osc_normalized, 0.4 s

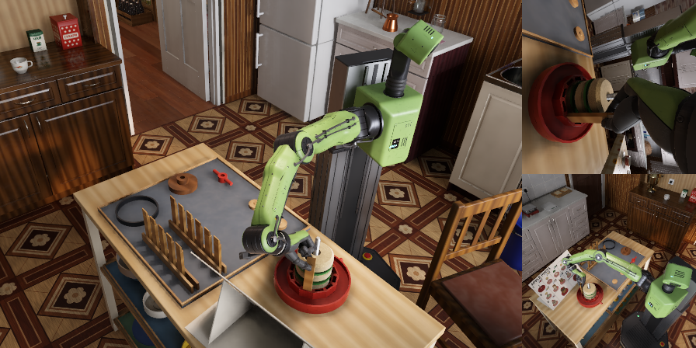R 409 -494 149, 39 48 -79, -72 69 6, 0, tips 15 36 124, 16 57 125, 7 44 66, -10 41 59. Base. Camera 1139 -1002 1093, -73 35 -59, 41 91 3

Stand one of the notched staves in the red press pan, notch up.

[0.000, -0.002, -0.003, 0.000, 0.000, 0.000, 0.92, -0.006, -0.057, 0.013, -0.003, 0.051, 0.007, 0.000, 0.000, 0.000, 0.000, 0.000, 0.000, 0.000, 0.000, 0.000]
